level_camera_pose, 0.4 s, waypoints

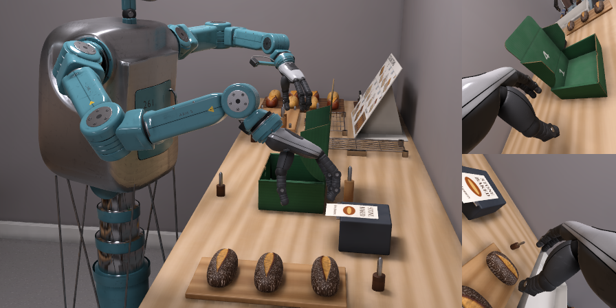R 147 413 1123, 12 96 -27, 99 -14 -5, 72, tips 15 3 124, 21 90 126, 4 91 126. L 196 395 1863, 9 98 -16, -49 18 85, 70, tips 15 -4 124, 21 -89 125, 4 -89 125. Base. Camera 593, 0 28 96, 100 0 0
R537603531512596473599486495072t500500500i500500500m500500500 L549599716509598484451518585070t500500500i500500500m500500500 B500500500

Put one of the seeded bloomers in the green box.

R544621521510595471597484483072t500500501
